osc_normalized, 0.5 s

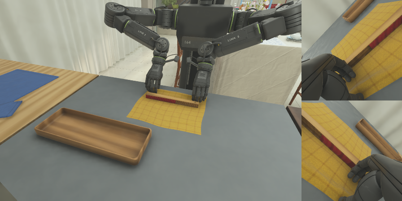R 449 -149 13, 2 0 -100, 100 -6 2, 37, tips 12 13 105, 18 63 105, 3 63 105, -11 64 102, -23 65 92. L 460 34 12, 3 0 -100, -100 5 -3, 32, tips 13 -18 104, 18 -63 105, 4 -63 105, -10 -63 102, -23 -64 92. Base. Camera 1111 38 403, -79 -26 -55, -31 95 0

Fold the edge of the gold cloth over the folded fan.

[0.000, 0.000, 0.000, 0.000, 0.000, 0.000, 0.33, 0.005, 0.035, -0.006, 0.000, -0.024, -0.003, 0.000, -0.021, -0.003, 0.000, -0.046, 0.000, -0.001, -0.041, 0.000, 0.000, 0.000, 0.000, 0.000, 0.000, 0.000, 0.78, 0.007, -0.111, -0.021, 0.000, 0.051, -0.007, 0.000, 0.032, -0.007, 0.000, 0.035, 0.000, -0.001, 0.031, 0.000, 0.000, 0.000, 0.000]
